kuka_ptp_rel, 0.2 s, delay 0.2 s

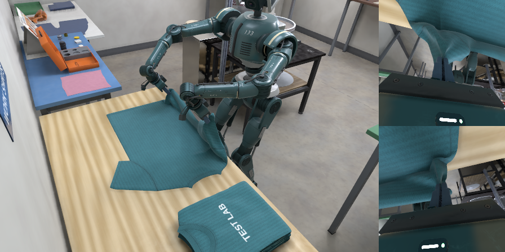R joints 82 22 -112 56 -62 96 -149, 456 -192 885, -59 1 -81, -1 -100 -1, 3. L joints 81 35 -85 64 99 -113 32, 479 259 982, -50 0 -86, -1 -100 0, 3. Torso joints 448. Base. Camera 1076 1113 1751, -40 -68 -61, -87 49 2

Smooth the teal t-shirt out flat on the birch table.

R: PTP_REL {A1 0.33, A2 1.92, A3 -0.05, A4 4.18, A5 -0.29, A6 -1.17, A7 1.98}
R: GRIP(1.2)
L: PTP_REL {A1 -0.58, A2 1.88, A3 0.40, A4 3.94, A5 0.53, A6 0.39, A7 2.15}
L: GRIP(0.0)
SET_base({forward 12.0, left 0.0, turn_left 0.00})
